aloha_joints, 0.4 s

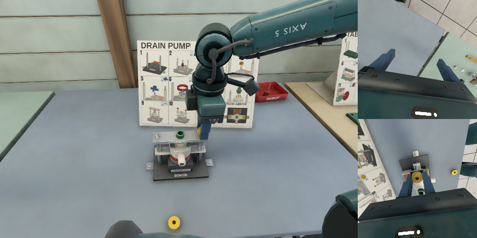R joints 128 40 -125 117 -67 70 164, 393 -164 948, 0 1 -100, -98 18 0, 26. L joints 105 71 -86 108 101 -106 39, 401 348 1014, 0 0 -100, 0 100 0, 110. Torso joints 329. Base. Head -16 42. Camera 110 -22 1264, 72 -20 -67, -27 -96 0
[1.836, 1.235, -1.499, 1.891, 1.761, -1.847, 0.687, 1.00, 2.236, 0.696, -2.184, 2.042, -1.173, 1.229, 2.871, 0.24, 0.329, 0.000, 0.000, 0.000, -0.274, 0.729]

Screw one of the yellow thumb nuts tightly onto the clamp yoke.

[1.836, 1.234, -1.499, 1.891, 1.761, -1.846, 0.687, 1.00, 2.201, 0.708, -2.143, 2.033, -1.195, 1.267, 2.576, 0.37, 0.329, 0.000, 0.000, 0.000, -0.274, 0.729]
